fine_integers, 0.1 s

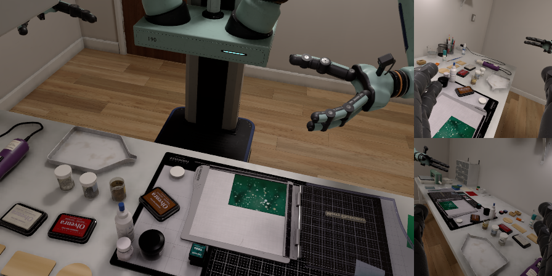R 539 -302 304, 60 79 -7, 80 -60 11, 152, tips 0 -92 177, 15 90 178, -15 90 178. L 657 370 294, 38 -92 -7, -88 -38 29, 150, tips 0 96 175, 15 -76 182, -15 -76 182. Camera 1329 292 690, -75 -15 -65, -25 97 5
53934,-30200,30404,-17149,-9770,-16935,15230,0,-9174,17672,1517,9012,17824,-1517,9011,17824,65728,37003,29394,16267,-7755,12455,14969,0,9590,17467,1517,-7629,18231,-1517,-7629,18231

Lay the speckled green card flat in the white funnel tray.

53934,-30201,30410,-17147,-9769,-16937,15230,0,-9174,17672,1517,9011,17824,-1517,9011,17824,65731,37008,29392,16270,-7758,12459,13585,0,9556,17505,1517,-6111,18472,-1517,-6111,18472
